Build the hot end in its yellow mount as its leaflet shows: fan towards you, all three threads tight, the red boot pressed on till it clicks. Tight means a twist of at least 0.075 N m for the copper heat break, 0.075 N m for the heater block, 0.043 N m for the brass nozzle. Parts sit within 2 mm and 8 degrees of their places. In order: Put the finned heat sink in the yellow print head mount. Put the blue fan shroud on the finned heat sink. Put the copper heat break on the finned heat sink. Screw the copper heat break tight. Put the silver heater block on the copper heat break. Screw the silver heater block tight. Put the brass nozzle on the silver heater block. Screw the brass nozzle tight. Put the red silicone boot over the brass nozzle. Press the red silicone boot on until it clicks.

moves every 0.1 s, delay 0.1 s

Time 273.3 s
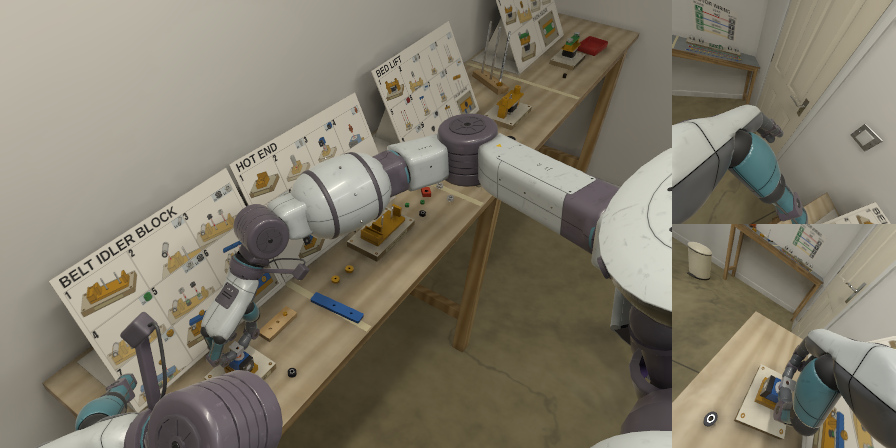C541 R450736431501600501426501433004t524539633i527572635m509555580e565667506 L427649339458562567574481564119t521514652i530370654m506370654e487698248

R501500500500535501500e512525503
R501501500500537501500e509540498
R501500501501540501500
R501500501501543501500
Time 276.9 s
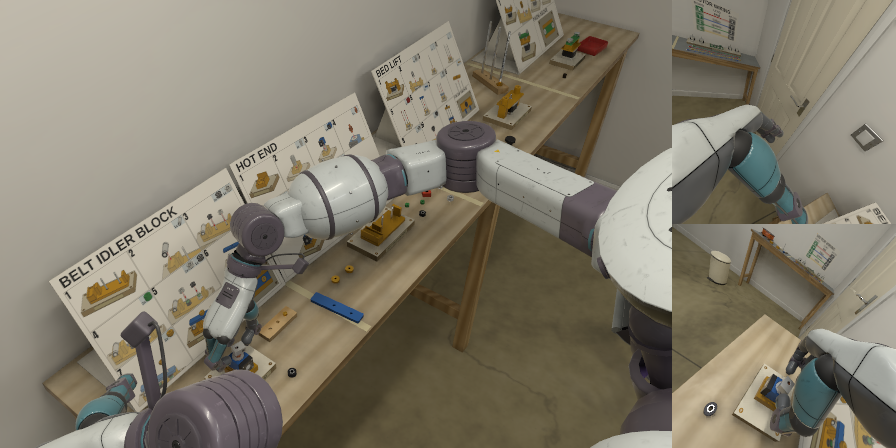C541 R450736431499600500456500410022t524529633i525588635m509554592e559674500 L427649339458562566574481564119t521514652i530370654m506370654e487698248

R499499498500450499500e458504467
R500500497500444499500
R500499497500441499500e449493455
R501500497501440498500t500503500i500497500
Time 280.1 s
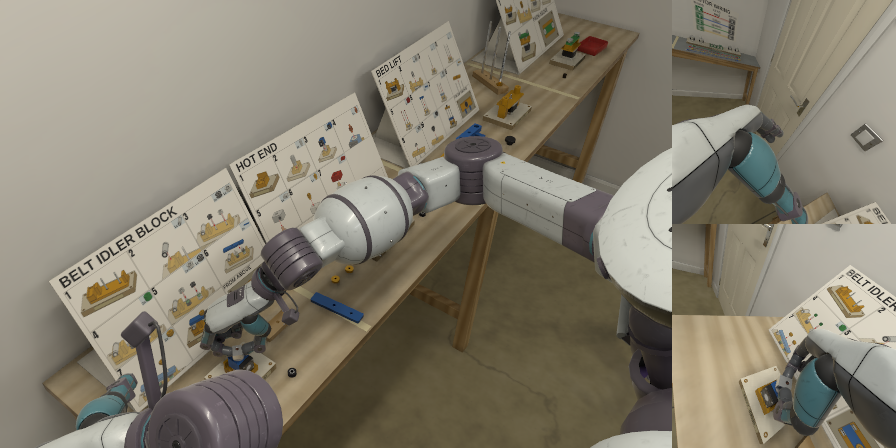C541 R451736432500600498401501513004t524539633i527572635m509555579e565685502 L427649339458562566574481564119t521514652i530370654m506370654e487698249

R501500499502555500500i500495498m500501499
R502500498502556500500t500502499i500498499e457514463
R502500498502556499500t500499500i501500500m500499500e455511459
R501500498503541499500i500501500m500499501e464499469
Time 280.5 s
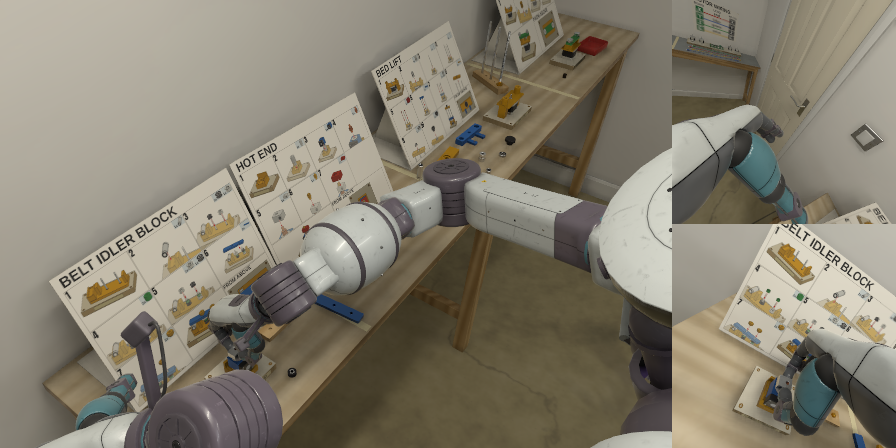C541 R452736432499600497437501577006t523538633i527573635m509556578e551690489 L427649339458562566574481564119t521514652i530370654m506370654e487698249

R500500499503520499500e479491484
Rt501499500i500501500
R501500501501501499500t501498500i500502500
Rt500494501i499507499m500500502
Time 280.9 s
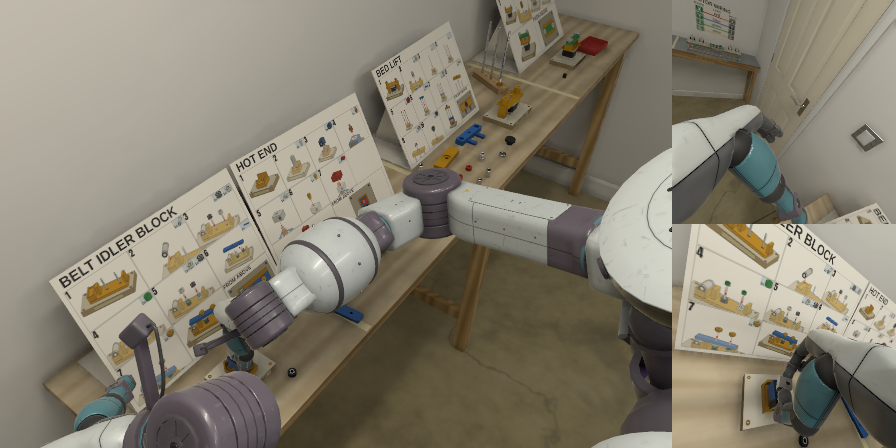C541 R452736431499600500460500592008t524537633i527574636m509555579e546688486 L427649338458562566574481564119t521514652i530370654m506370654e487698248

Rt500491501i498512499m500499507
Rt500491501i498511500m500500507
Rt500496499m500500508
Rt500500499m500500507
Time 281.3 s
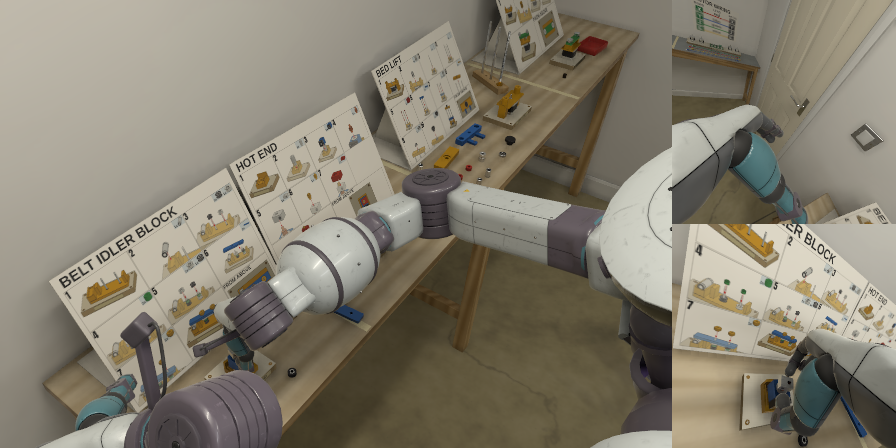C541 R452736431500600500460500592023t524527634i525587635m509554586e546688486 L427649338458562566574481564119t521514652i530370654m506370654e487698248

R500500500500493500500
R499500501500472500500t500501500e519488522
R499499502500452500500
R500498502499442500500e543481540
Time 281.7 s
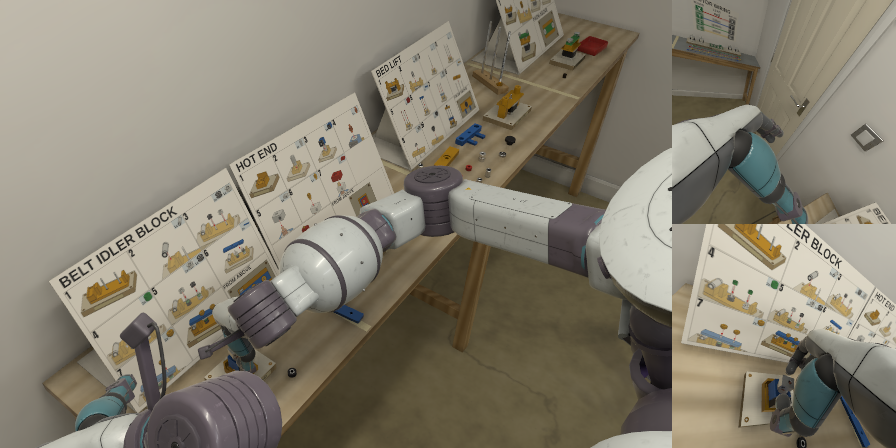C541 R451737431500600501439500580022t524528633i525588635m509554592e552684492 L427650338458562567574481564119t521514652i530370654m506370654e487698248

R500499501498442500500
R499499500498446501500e537486529
R499500500498450501500e529481523
R499500500498455501500
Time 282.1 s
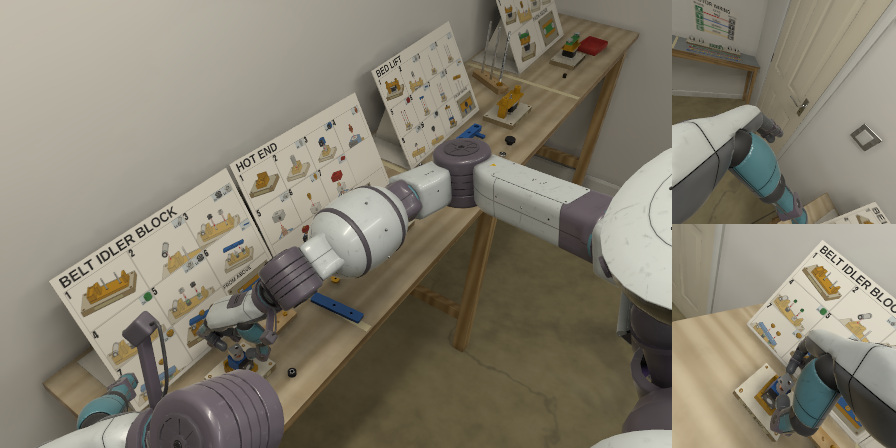C541 R451736431501600502401501515022t524528633i525588635m509554592e565678504 L427649339458562567574481564119t521514652i530370654m506370654e487698248

R499499501498460501500e512483510
R499500499497463500500
R498498500498464500500
R498499499498465500500
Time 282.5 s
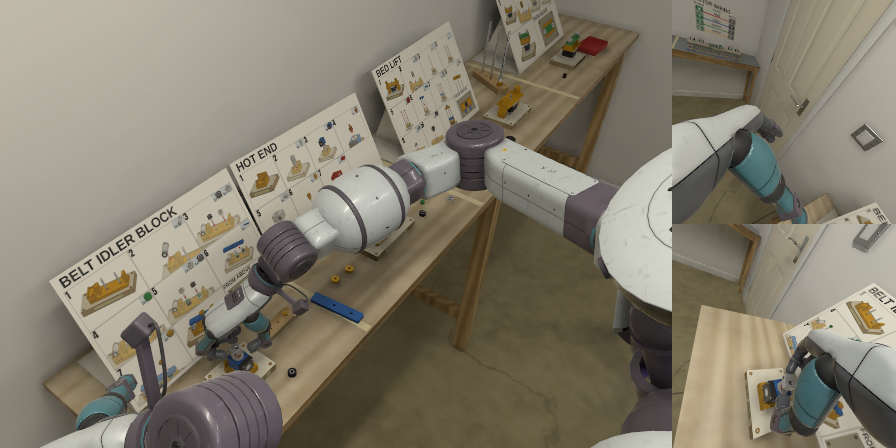C541 R451736431500600501408501460022t524528633i525588635m509554592e568673506 L427649339458562566574481564119t521514652i530370654m506370654e487698248

R498500499498465500500
R499500499498464500500
R500500499499462499500e481504488
R499500498499460499500
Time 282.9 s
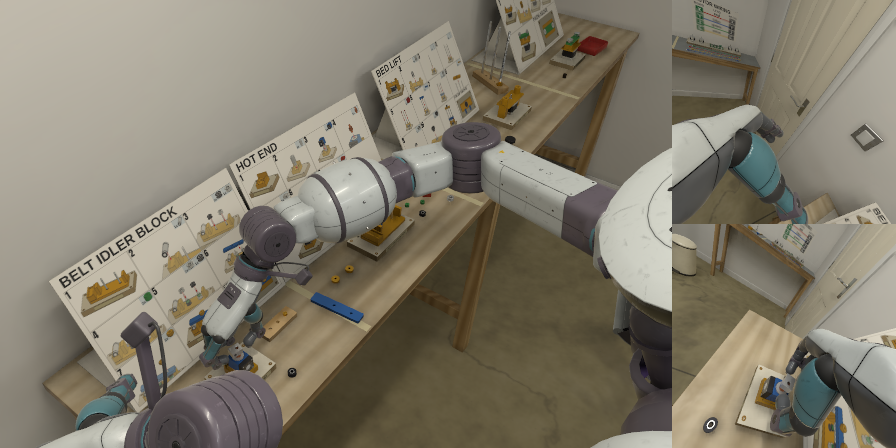C541 R450736431499600500438500421022t524528633i525588635m509554592e563675503 L427649339458562566574481564119t521514652i530370654m506370654e487698248

R499499498500458499500e469504478
R500501498500453499500
R499499498500447499500e456501464
R500501497500442498500
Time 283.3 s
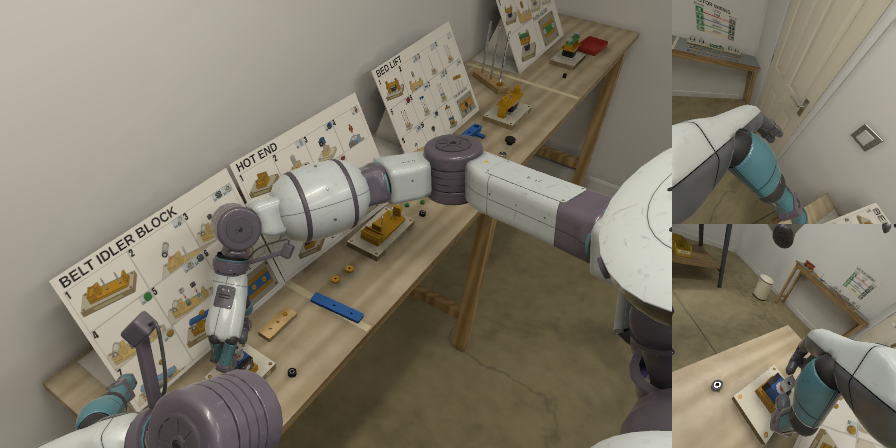C541 R450736431498600500495500400022t524528633i525588635m509554592e550677493 L427649339458562566574481564119t521514652i530370654m506370654e487698248

R500499497501440498500t500501500i500499500e448491452
R501499497501440499500t500505500i500495500
R501498498501442499500e459485456
R502499498502460498500i500495500
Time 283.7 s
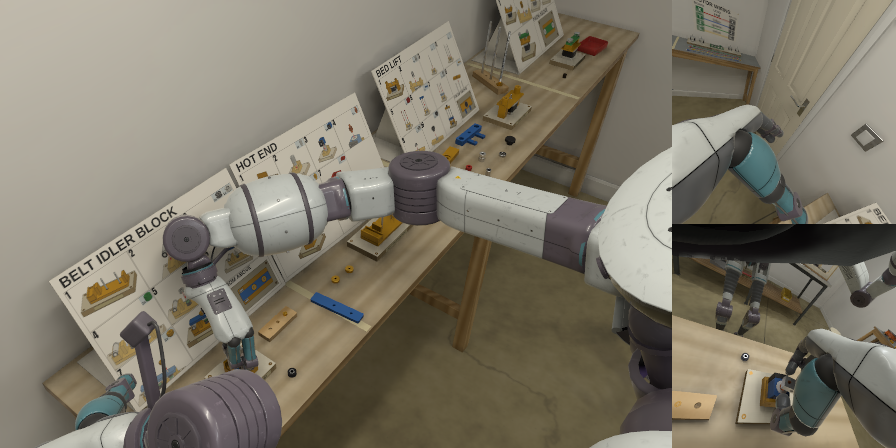C541 R451737430498600498570500428018t524531634i525585635m509554592e532674476 L427649338458562566574481565119t521514652i530370654m506370654e487698248

R500498499t500502500i500495500
Ri500495500
Rt500502500i500495500
Rt500503500i500495500
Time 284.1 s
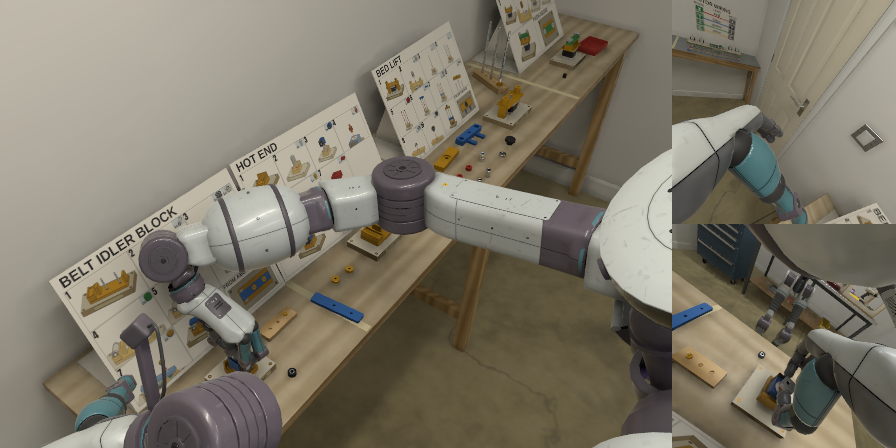C541 R451737430500600500585500448012t524534634i526579635m509554592e529673472 L427649339458562566574481564119t521514652i530370654m506370654e487698248

R500500499500501500500t500504500i500495500
R500500499500509500500t500504500i500495500
R499500500500521500500t500500499i500499499
R499500502500536500500t501502498i501498498m500500498e521507525
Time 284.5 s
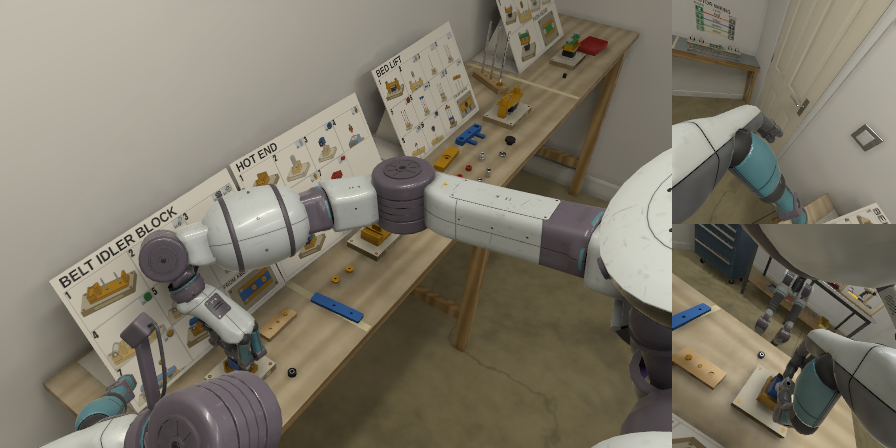C541 R451736429500600500581500441007t524537634i527574636m509554592e531674474 L427649338458562567574481564119t521514652i530370654m506370654e487698248

R499501502499548500500t501504497i501496497m500499496
R500500502499555501500t501505498e542508544
R500499502499557501500t501505499i501495499m500500496
R500499503499557501500m500500496e550502543
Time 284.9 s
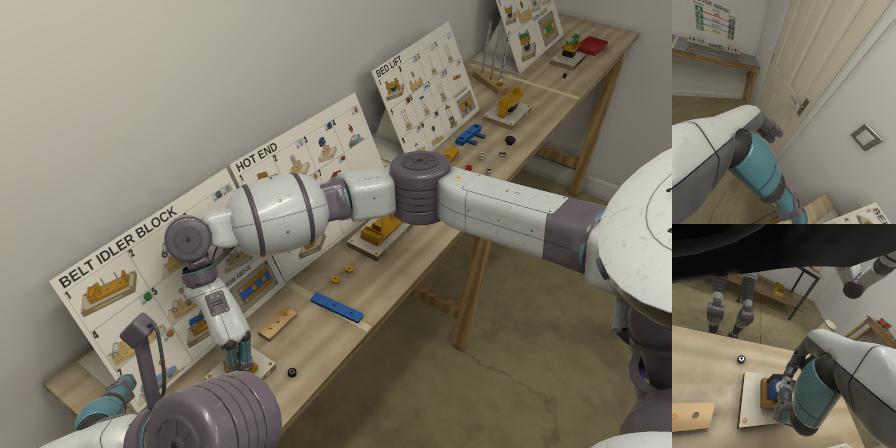C541 R450737430501600502527502404004t524538632i527573634m509553588e545676489 L427649339458562567574481564119t521514652i530370654m506370654e487698249

R500500502498555502500t501505499i501494499m500500496e548494540
R500499502498550502500t501506498i500494498m500500496e542485534
R501500501498543502500m500500496
R501499501499539502500m500500496
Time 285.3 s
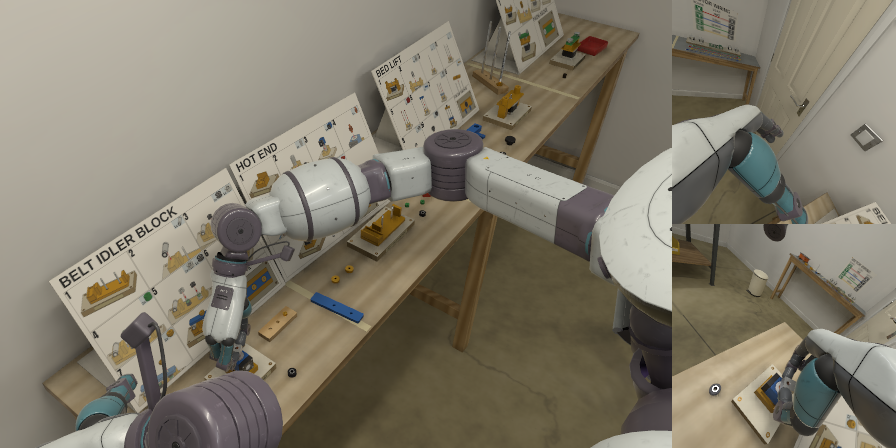C541 R450736431501600501457502410004t524539633i527572635m509554583e560672502 L427649339458562567574481564119t521514652i530370654m506370654e487698248

R501500501499537502500e521484516
R501500501499535502500m500501498
R501500501499534501500e513504507
R501500500500534501500e511525502
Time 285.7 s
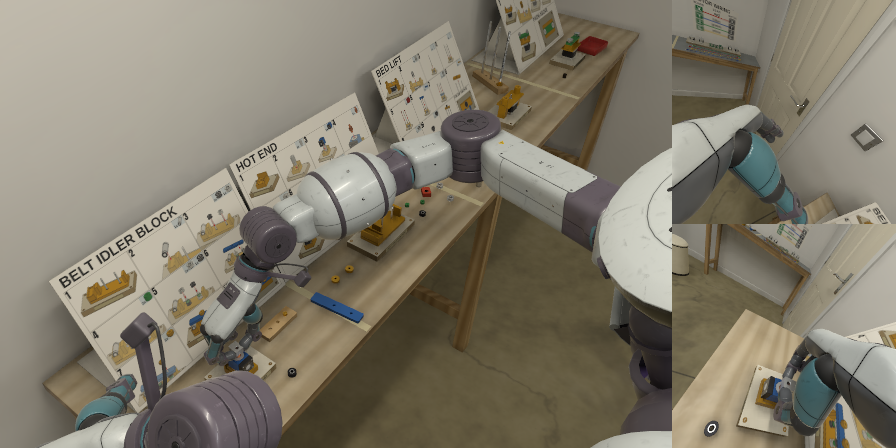C541 R450736431501600500419500442004t524539633i527572635m509554579e566668506 L427649339458562567574481564119t521514652i530370654m506370654e487698248

R501500501501537501500m500501499e510541498
R501500501501540501500
R501500500501543501500
R501499500501546501500
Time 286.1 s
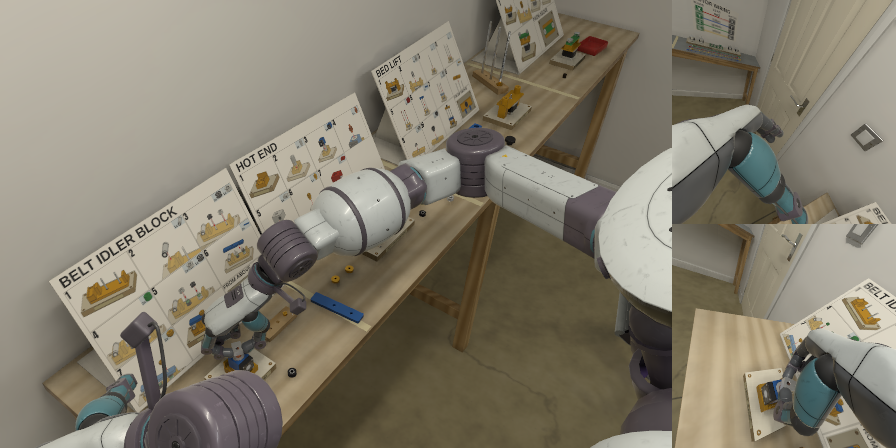C541 R451736432501600499400501491005t524539633i527572635m509556578e568680504 L427649339458562566574481564119t521514652i530370654m506370654e487698248

R502500499502550500500
R501500499502554500500e465513473
R501500499502556500500t501504499i501496499
R501499499502557500500t500501500i500499500e455513460
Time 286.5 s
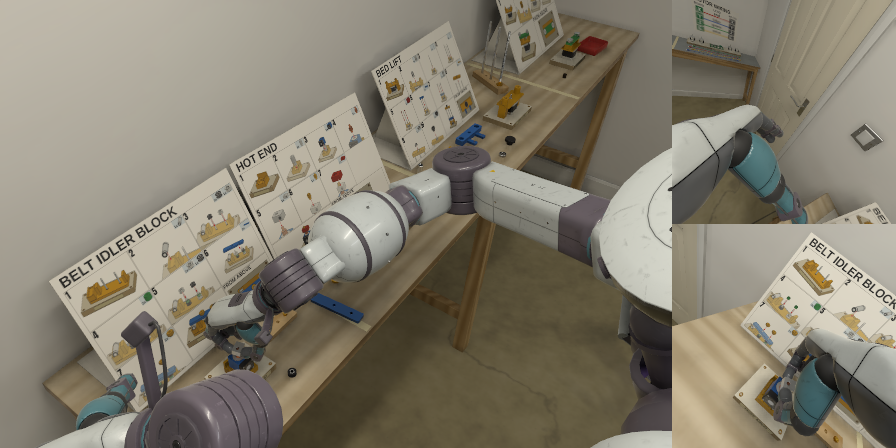C541 R451736432500600498418501557005t524539633i527572635m509556578e556686495 L427649339458562566574481564119t521514652i530370654m506370654e487698248

R502500498502549499500t500499500i500501500e459504464
R501499498503529499500e472493479
Rt500499499i500501499
Re495493498
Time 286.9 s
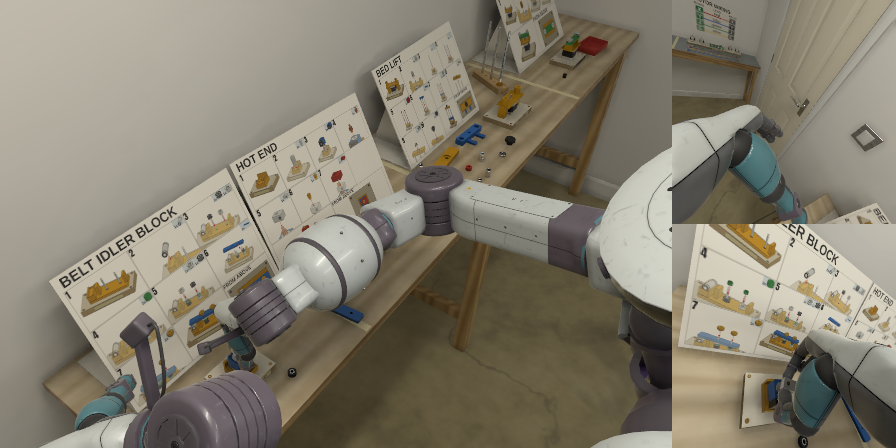C541 R452736431499600499460500592007t523537633i527574636m509556578e546687486 L427650338458562566574481564119t521514652i530370654m506370654e487698249

Rt500495500i499504499
R500500500500500499500t501492501i499511500m500499506
Rt501491500i498513500m500498509
Rm500499510
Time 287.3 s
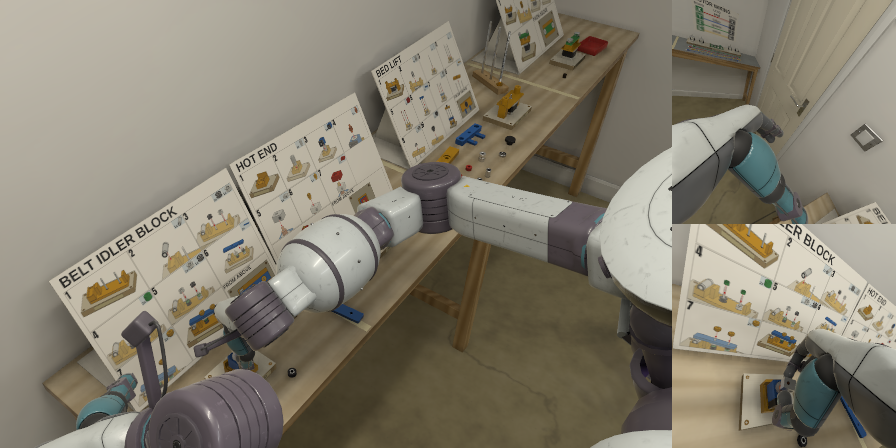C541 R452736431500600500460500592017t524531633i526582635m509555582e545685486 L427649339458562566574481564119t521514652i530370654m506370654e487698248

Rt500499500m499500507
R500500501500499500500t500502500m499501505
R500500501500482500500
R499499501500459500500t500501500m500500502e530486531
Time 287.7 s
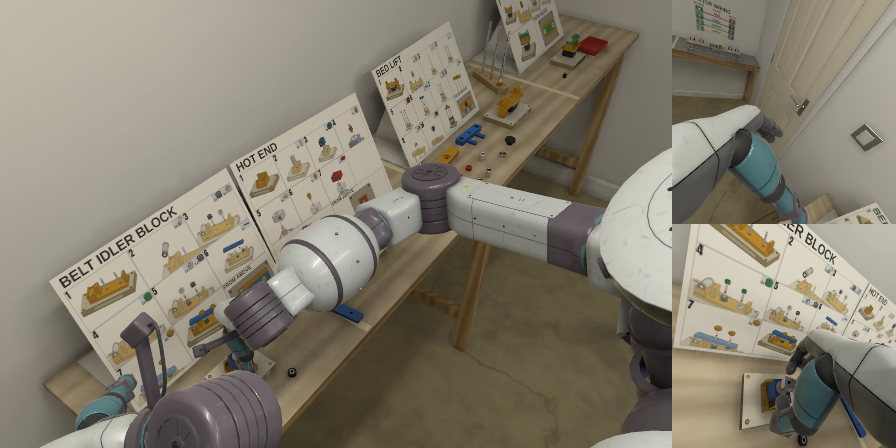C541 R452736431500600500458500591022t524528633i525588635m508554591e547685488 L427649339458562566574481564119t521514652i530370654m506370654e487698248

R499499502500444500500
R500499502499440501500e544482538
R500500501498444501500
R499499500498449501500e533483525
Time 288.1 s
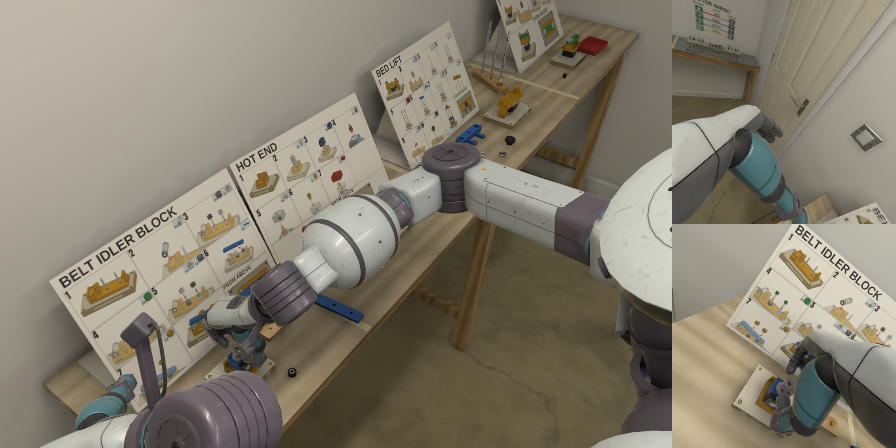C541 R451736431501600502412500547022t524529633i525588635m508554593e558680498 L427649339458562567574481564119t521514652i530370654m506370654e487698248

R499499499497454500500e523481518
R499499500498458500500
R499500500498462500500
R499500500498463500500e503493503
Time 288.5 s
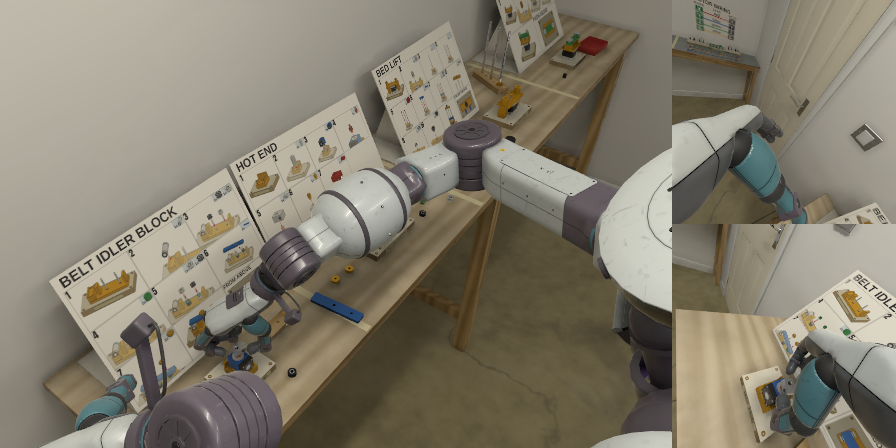C541 R451736431501600502403501477022t524529633i525588635m508554593e567672506 L427649338458562567574481564119t521514652i530370654m506370654e487698248

R498499500497464500500
R498499500498465500500
R499500499498465500500
R499500499499464500500e484505489
